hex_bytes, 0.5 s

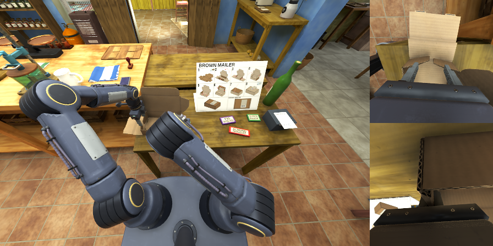R -21 677 500, 4 77 64, -100 2 4, 10. L -277 633 481, 0 100 1, 5 -1 100, 66. Base. Head 2 54. Camera 706, 0 81 58, 100 0 0

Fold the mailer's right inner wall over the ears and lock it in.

8218028248067EA7FEEDC80080080080080080064C800800800800800
